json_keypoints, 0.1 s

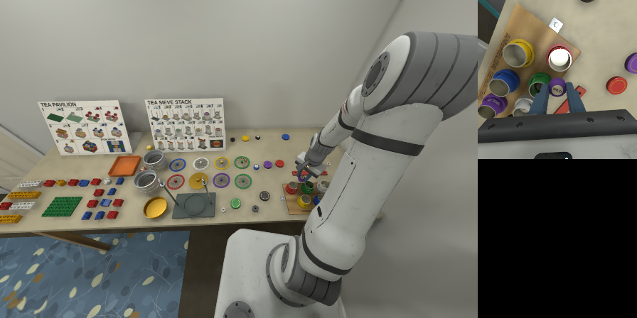R 441 -77 97, 0 1 -100, 65 76 1, 29. Base. Head 8 51. Camera -1 161 731, 62 9 -78, 14 -99 0
{"arm": {"points": [440.4, -78.1, 217.2, 424.9, -95.5, 97.0, 456.4, -58.2, 97.4]}, "base": [0.0, 0.0, 0.000], "head": [0.144, 0.893]}

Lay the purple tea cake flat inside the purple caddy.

{"arm": {"points": [420.8, -133.6, 216.4, 407.9, -148.5, 96.4, 433.6, -118.1, 96.4]}, "base": [0.1, 0.0, 0.000]}
